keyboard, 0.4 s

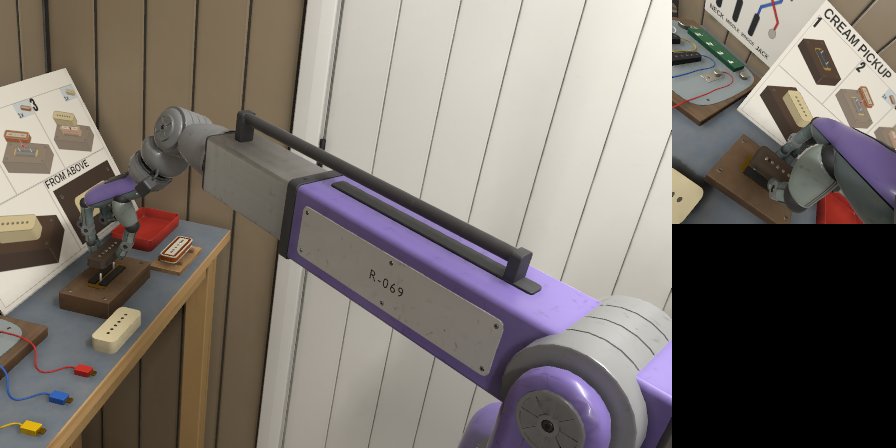R -289 491 889, 0 100 0, -98 0 19, 26, tips 15 26 122, 24 67 123, 7 67 123, -8 28 66, -16 31 57. Camera 570, 6 41 91, 99 -14 0

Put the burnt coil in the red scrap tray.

> d2 r4 w59 x15
